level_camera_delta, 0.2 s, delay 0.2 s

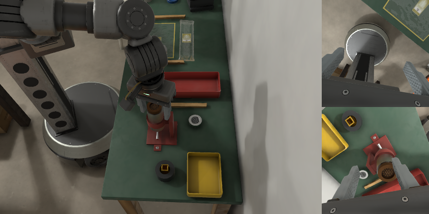R -62 628 422, 0 100 0, -92 0 39, 60. L -264 586 1009, 0 100 0, 32 0 -95, 110. Base. Camera 1618, -6 82 57, 100 7 0

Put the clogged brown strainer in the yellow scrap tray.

R495524537500509501500 L500500500 B500500500
